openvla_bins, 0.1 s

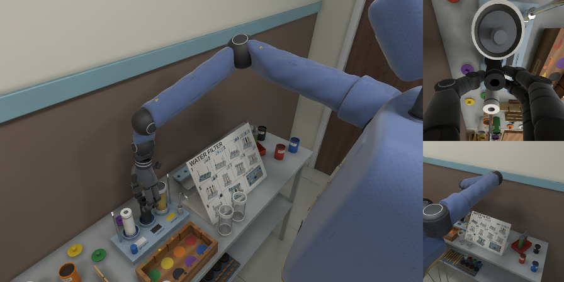R -265 241 1080, -11 87 48, 76 38 -52, 28, tips 0 -26 176, 15 26 177, -15 24 177. Base. Camera 1822, 2 -81 -58

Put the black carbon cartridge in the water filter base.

128 127 128 128 128 128 24 128 125 130 128 132 129 128 131 130 128 128 128
